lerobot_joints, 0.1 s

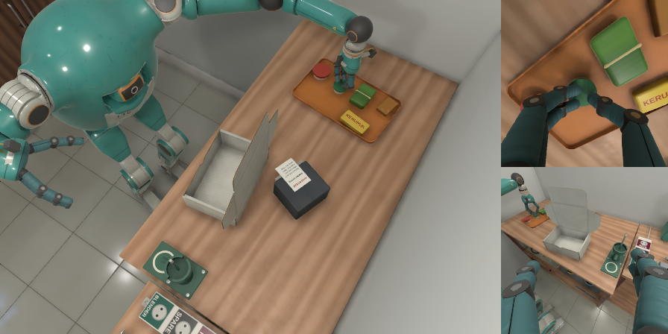R joints 22 80 66 134 -65 83 -77, 362 -278 1125, 62 57 -53, 68 -74 0, 126, tips 0 -75 146, 12 74 147, -12 74 147. L joints 82 76 -39 60 -100 98 -33, 578 519 850, 0 1 -100, 83 -56 -1, 9, tips 0 12 143, 12 -13 145, -12 -14 144. Torso joints 374. Base. Camera 908 -279 1904, -30 31 -90, 74 67 -1
{"right_j1.pos": 22.2, "right_j2.pos": 79.6, "right_j3.pos": 65.9, "right_j4.pos": 133.9, "right_j5.pos": -64.6, "right_j6.pos": 83.0, "right_j7.pos": -77.4, "right_grip.pos": 100, "right_thumb_x.pos": 0.0, "right_thumb_y.pos": -74.9, "right_thumb_z.pos": 145.6, "right_index_x.pos": 11.5, "right_index_y.pos": 73.6, "right_index_z.pos": 146.7, "right_middle_x.pos": -11.5, "right_middle_y.pos": 73.6, "right_middle_z.pos": 146.7, "left_j1.pos": 81.8, "left_j2.pos": 76.4, "left_j3.pos": -39.2, "left_j4.pos": 60.0, "left_j5.pos": -99.9, "left_j6.pos": 98.2, "left_j7.pos": -32.7, "left_grip.pos": 7, "left_thumb_x.pos": 0.0, "left_thumb_y.pos": 12.5, "left_thumb_z.pos": 142.8, "left_index_x.pos": 11.5, "left_index_y.pos": -12.9, "left_index_z.pos": 144.7, "left_middle_x.pos": -11.5, "left_middle_y.pos": -13.8, "left_middle_z.pos": 144.4, "t1.pos": 373.7, "forward.pos": 0.0, "left.pos": 0.0, "turn_left.pos": 0.0}

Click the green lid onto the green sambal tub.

{"right_j1.pos": 22.2, "right_j2.pos": 79.6, "right_j3.pos": 65.9, "right_j4.pos": 133.9, "right_j5.pos": -64.6, "right_j6.pos": 83.0, "right_j7.pos": -77.4, "right_grip.pos": 100, "right_thumb_x.pos": 0.0, "right_thumb_y.pos": -74.9, "right_thumb_z.pos": 145.6, "right_index_x.pos": 11.5, "right_index_y.pos": 73.6, "right_index_z.pos": 146.8, "right_middle_x.pos": -11.5, "right_middle_y.pos": 73.6, "right_middle_z.pos": 146.8, "left_j1.pos": 81.8, "left_j2.pos": 76.4, "left_j3.pos": -39.2, "left_j4.pos": 60.0, "left_j5.pos": -99.9, "left_j6.pos": 98.2, "left_j7.pos": -32.7, "left_grip.pos": 9, "left_thumb_x.pos": 0.0, "left_thumb_y.pos": 18.5, "left_thumb_z.pos": 145.8, "left_index_x.pos": 11.5, "left_index_y.pos": -16.9, "left_index_z.pos": 146.7, "left_middle_x.pos": -11.5, "left_middle_y.pos": -16.8, "left_middle_z.pos": 146.4, "t1.pos": 373.7, "forward.pos": -0.2, "left.pos": 0.1, "turn_left.pos": 0.0}
